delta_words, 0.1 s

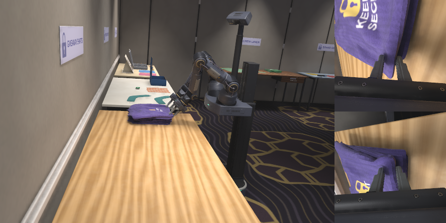R 59 637 2316, -64 77 -6, 76 64 11, 24. L 85 636 2100, -63 77 -6, 76 64 10, 24. Base. Camera 718, 2 28 96, 100 -8 0

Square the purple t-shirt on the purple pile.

R right 9 up 10 tipaway 0 open 3 L right 9 up 11 away 1 tipaway 0 open 3 B500500500
